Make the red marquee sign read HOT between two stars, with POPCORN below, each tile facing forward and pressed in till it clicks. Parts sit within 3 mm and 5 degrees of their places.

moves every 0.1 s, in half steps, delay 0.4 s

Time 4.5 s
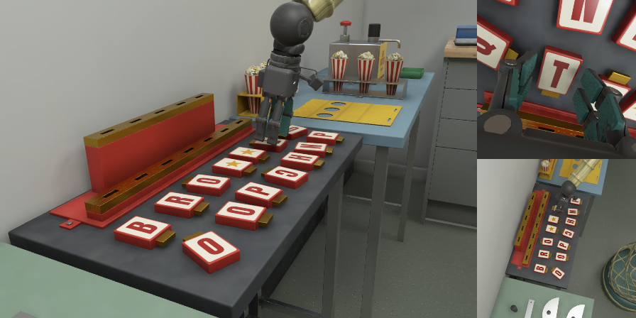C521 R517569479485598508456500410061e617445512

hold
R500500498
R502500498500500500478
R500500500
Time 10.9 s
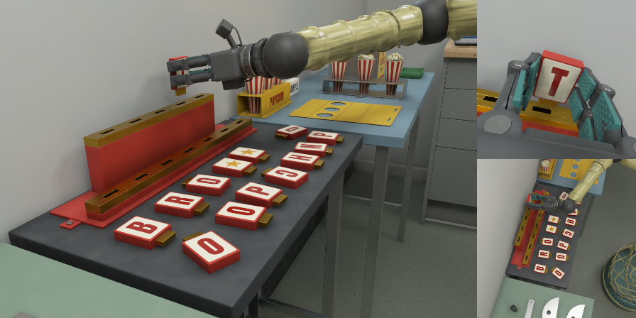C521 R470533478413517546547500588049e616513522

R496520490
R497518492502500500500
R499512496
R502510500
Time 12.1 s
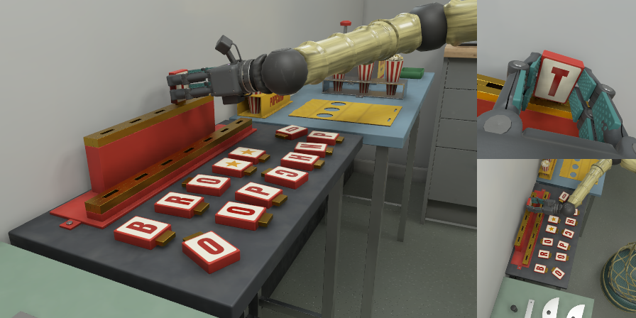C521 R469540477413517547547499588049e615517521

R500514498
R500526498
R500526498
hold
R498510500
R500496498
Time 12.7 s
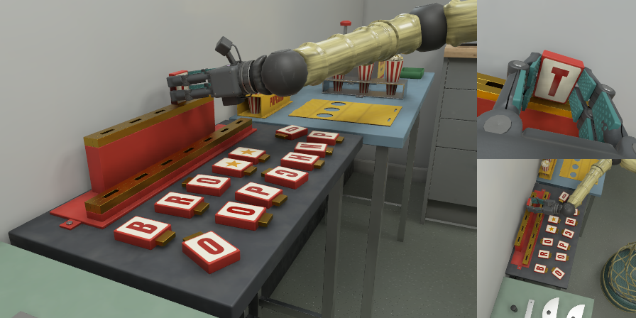C521 R469541477413516547547499588049e614518520

R500494498
hold
hold
R500494498500500498512
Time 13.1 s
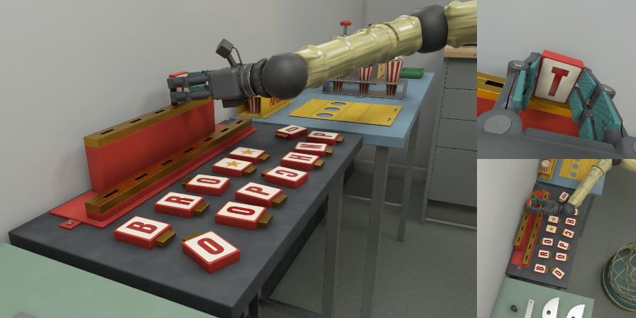C521 R469541477413516547547499588049e615518521

hold
hold
hold
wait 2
R511498494
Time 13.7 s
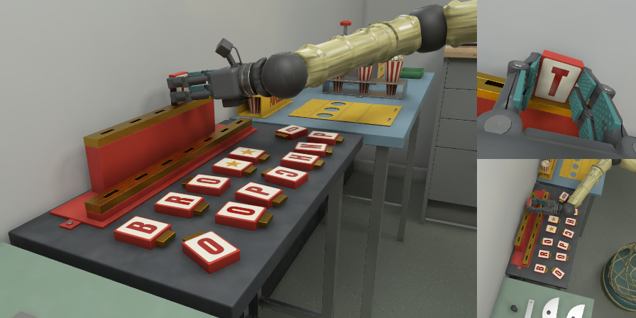C521 R469541477413516547547499588049e615518521

R533494482
R542494475497500494500
R534498476494500487500e507494507
R523504478488500480500
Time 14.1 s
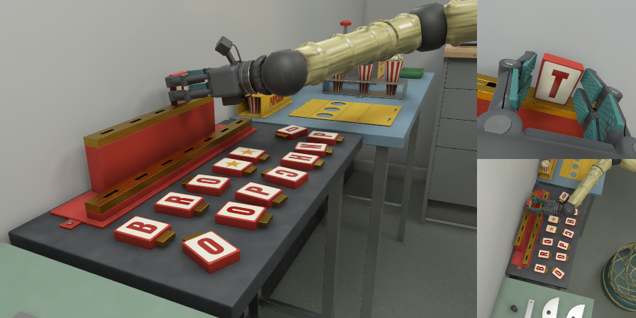C521 R469541477413517547547499588061e615517521

R520512474485500472500
R520514472484500468500
R519520470482500467500
R517520471482502467500
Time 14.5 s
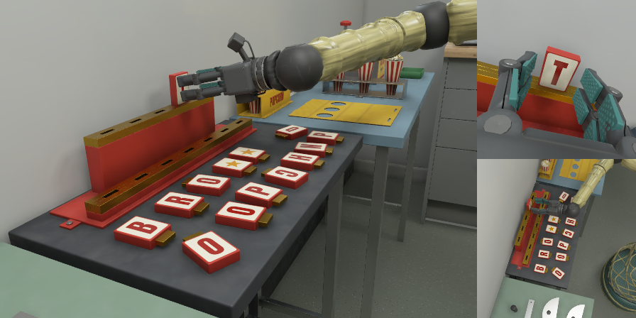C521 R477540472414524546547499588061e617516523

R516520473482502467500
R516520473482500467500
R516520473482500467500
R516520473482500469500
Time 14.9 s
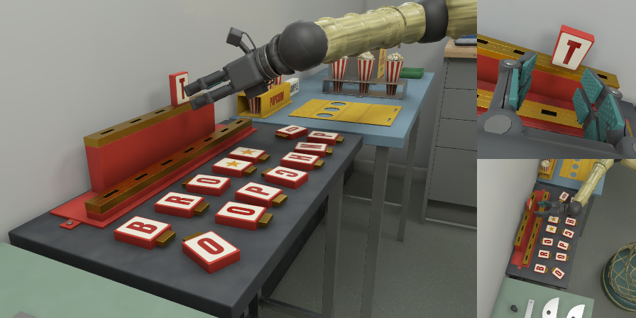C521 R481544466423548542547500588061e614511521

R514522473482500469500
R514520477482502467500e479506481
R514520477482502467500
R514522475482500467500
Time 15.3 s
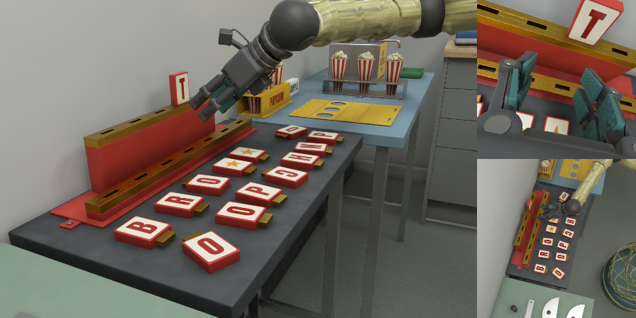C521 R485548460438571534548500588061e610509519

R512522478482500469500
R512522478482500469500
R513520480482500467500
R511520480482502467500
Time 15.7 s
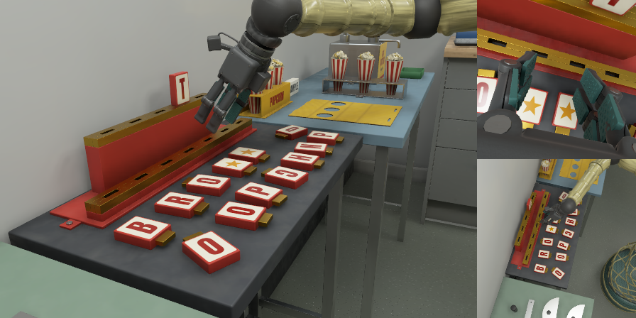C521 R488553455457587524549500587061e605510515

R511522480482502469500
R509522484484500468500e475520470
R508520486484500468500
R506516489483500470500
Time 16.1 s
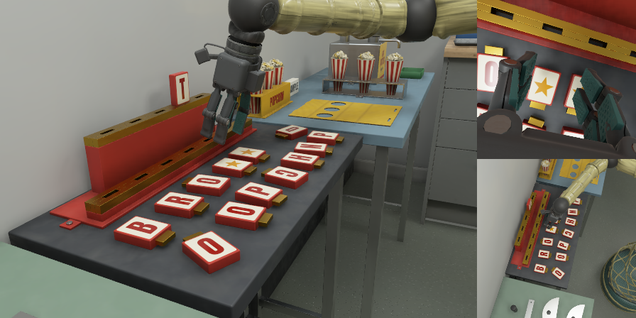C521 R490558450480597511549500587061e600512510

R503512493485500474500
R502506498491500481500e483492483
R502502498494500491500
hold
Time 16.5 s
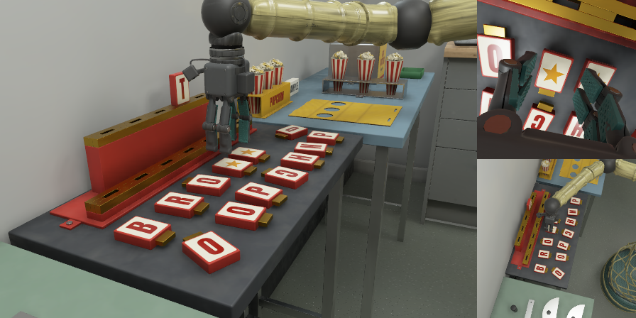C521 R492563447504600498549500587061e595515503

hold
hold
R498518500502502500500
R498536498
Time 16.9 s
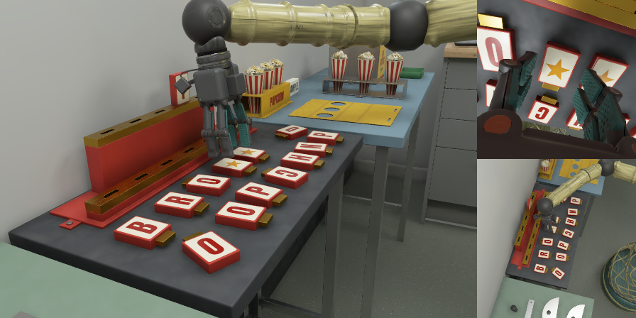C521 R493564446515598491549500587061e593515501

R498540498
R498530500
R500518500
R502508500
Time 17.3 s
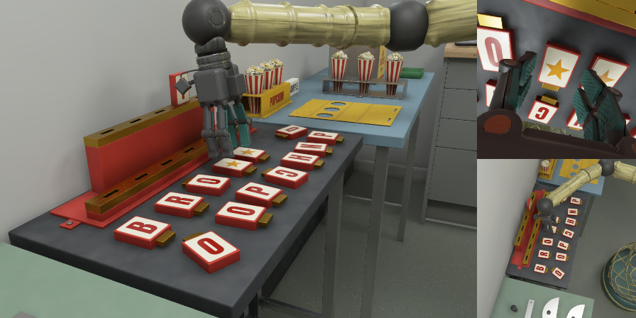C521 R493567446515598492550500587061e592516500

hold
R500502500
R500500500500500500478
hold
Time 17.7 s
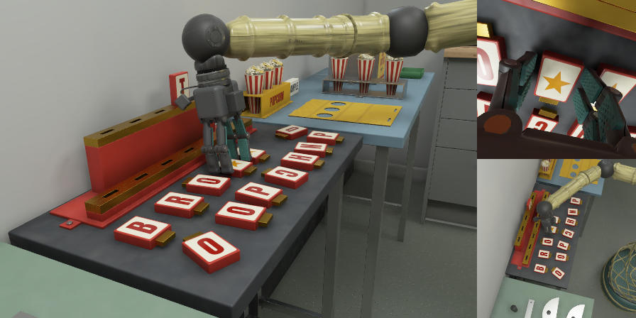C521 R492572446515598492550500586061e593518500

hold
hold
R500496498
R500476498
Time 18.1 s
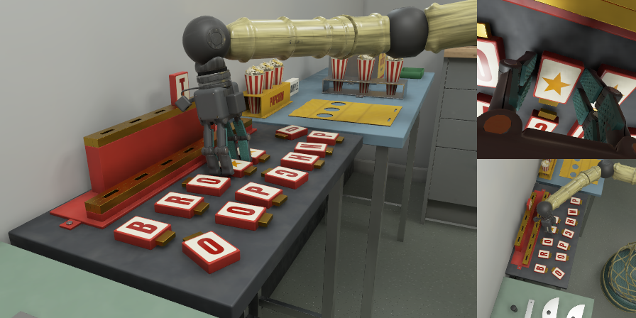C521 R493572446515598492550500586050e593518500

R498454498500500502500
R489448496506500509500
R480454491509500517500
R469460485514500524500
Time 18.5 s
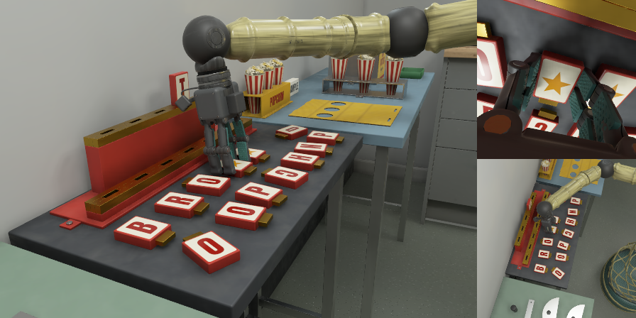C521 R493572446515598492550500586049e592517500

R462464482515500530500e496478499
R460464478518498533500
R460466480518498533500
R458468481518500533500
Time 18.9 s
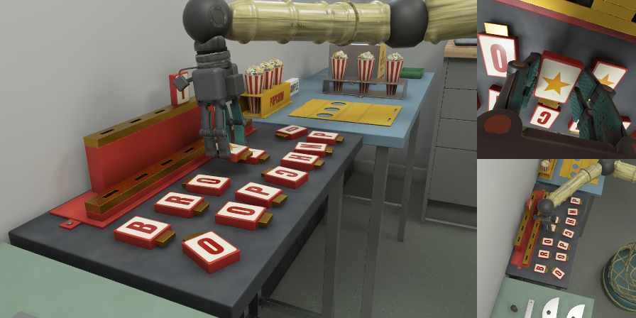C521 R489561445507600496550500586050e592510501

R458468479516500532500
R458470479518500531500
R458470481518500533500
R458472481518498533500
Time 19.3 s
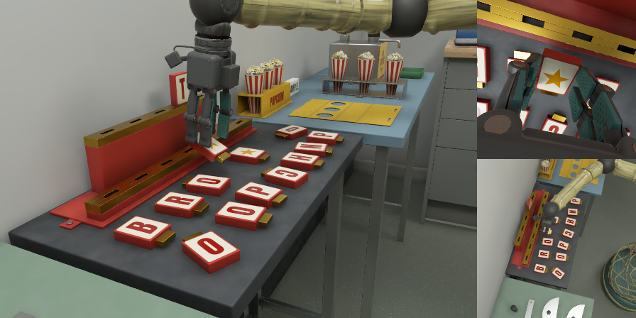C521 R480554441483598510549500587049e590505500

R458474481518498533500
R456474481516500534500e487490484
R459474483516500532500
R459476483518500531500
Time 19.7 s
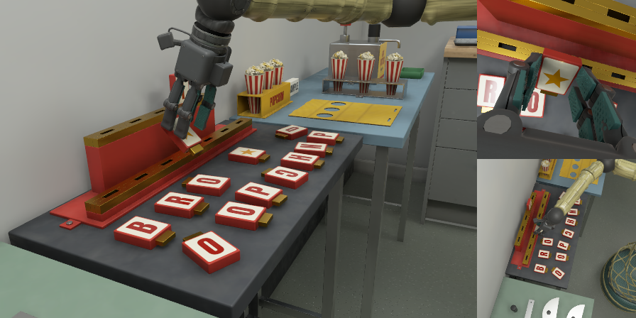C521 R471547437460589522549500587049e587499497

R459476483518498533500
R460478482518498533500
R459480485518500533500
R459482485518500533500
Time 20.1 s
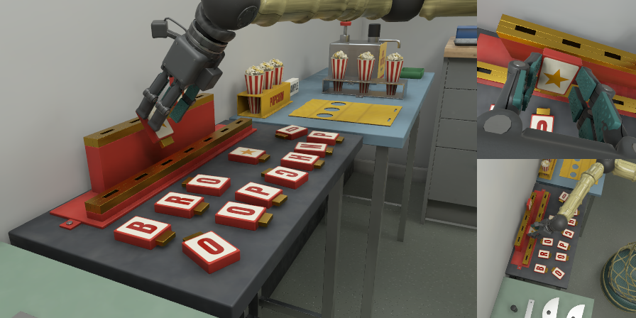C521 R461541433441573533549501587049e584497493

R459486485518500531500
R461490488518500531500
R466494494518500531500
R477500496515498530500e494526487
